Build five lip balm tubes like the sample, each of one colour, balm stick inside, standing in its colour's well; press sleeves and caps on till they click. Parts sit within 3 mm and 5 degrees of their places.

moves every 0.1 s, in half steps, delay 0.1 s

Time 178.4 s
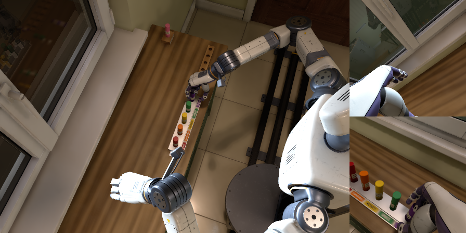C567 R525826414494594467401499516027t515518624i515576625m506543574r490540566l479539559e626780465 L475743300500600500594500467096t515512623i521394624m504394625r487393622l472396602e524743229

R502524500
R504530499
R504534499
R504534499497502494500m500500502
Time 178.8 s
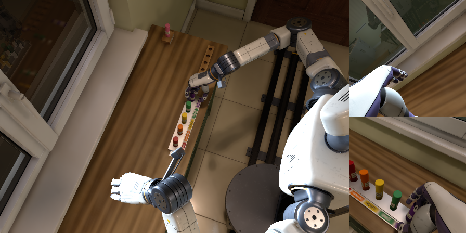C567 R524827414492594467401497516027t515518624i515576625m506544573r490540566l479539560e626781465 L475742299500600500594500467096t515512623i521394624m504394625r487393622l472396602e524743229

R506534499
hold
R506526499m501500503
R506512499m501500504
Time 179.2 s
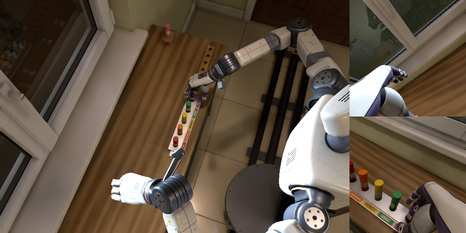C567 R524828414491594468402496517027t515518624i515576625m506544572r490540566l479539560e626782465 L475743299500600500594500467096t515512623i521394624m504394625r487393622l472396602e524743229

R504492499
R502468500
R500458500m500500502
R500466500m499500499
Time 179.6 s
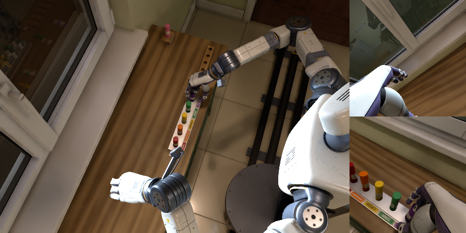C567 R524823414494594466401499517027t515518624i515576625m507543576r490540566l479539560e626780465 L475743300500600500594500467096t515512623i521394624m504394625r487393622l472396602e524743229

hold
Rm500500498
Rm500500499
hold
